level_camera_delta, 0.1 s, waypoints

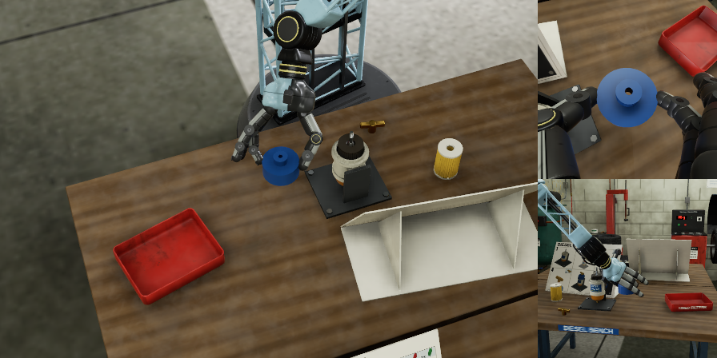R -17 1448 1174, -15 69 -71, -99 -4 17, 73, tips 0 -49 176, 30 94 176, 0 47 178, -30 95 176. Camera 1571, -2 79 61, 100 3 0

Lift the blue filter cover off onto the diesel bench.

R478544498500506500485t500534492i500500500m500447482r500501499
